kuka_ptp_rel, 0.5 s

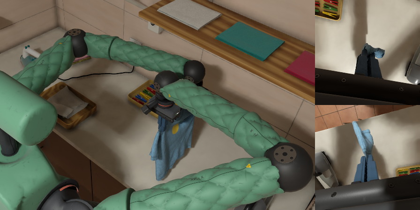R joints 125 44 -114 128 -69 79 -103, 580 -138 347, -1 -3 -100, 1 100 -3, 2. L joints 94 15 -87 93 81 -89 -103, 804 -139 305, 24 -3 -97, -1 -100 3, 4. Torso joints 785. Base. Camera -229 -648 1340, 61 41 -68, 62 -78 8

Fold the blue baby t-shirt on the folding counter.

R: PTP_REL {A1 -1.48, A2 -6.93, A3 -1.14, A4 -1.19, A5 -1.43, A6 -0.90, A7 4.52}
R: GRIP(0.4)
L: PTP_REL {A1 -2.29, A2 5.36, A3 0.38, A4 3.66, A5 -0.09, A6 4.06, A7 -1.15}
L: GRIP(5.8)
SET_torso({t1 0.8})
